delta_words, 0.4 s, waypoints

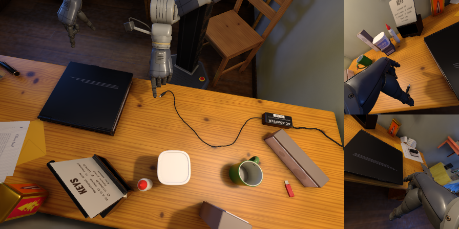R -357 498 563, 0 100 0, -55 0 -84, 72, tips 15 -12 123, 16 105 124, 6 44 74, -10 40 66, -22 39 60. L -49 525 359, -11 99 -1, -4 1 100, 72, tips 15 12 123, 16 -106 124, 6 -44 74, -10 -40 66, -21 -39 60. Base. Camera 631, 3 92 39, 100 -3 0

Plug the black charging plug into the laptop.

R right 0 tipaway 0 close 1t500500500i500500500m500500500r500499500l501500500 L right 11 down 8 near 1 tipnear 2 ccw 6 tipleft 1 close 1t500500500i500500500m501500501r500500500l500500501
